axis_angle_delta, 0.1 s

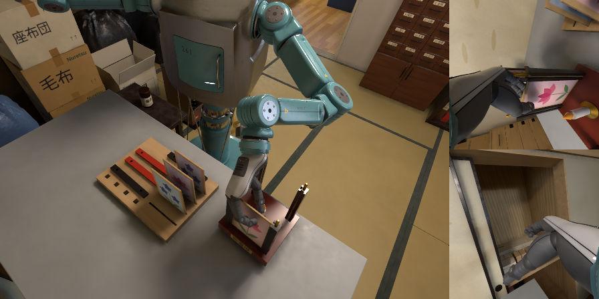R 525 -292 480, 85 26 -45, 44 -83 36, 96, tips 15 -12 123, 21 106 124, 4 106 125. L 605 400 172, 17 56 -81, -96 29 0, 18, tips 15 -30 124, 24 -63 126, 6 -63 125. Base. Camera 868 434 690, -59 -26 -77, -43 90 3

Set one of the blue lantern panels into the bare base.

right position: 0.0 0.0 0.0
left position: 0.0 0.0 0.4; gripper: 1.8; thumb: 0.0 0.0 0.0; index: 0.0 0.0 0.0; middle: 0.0 0.0 0.0
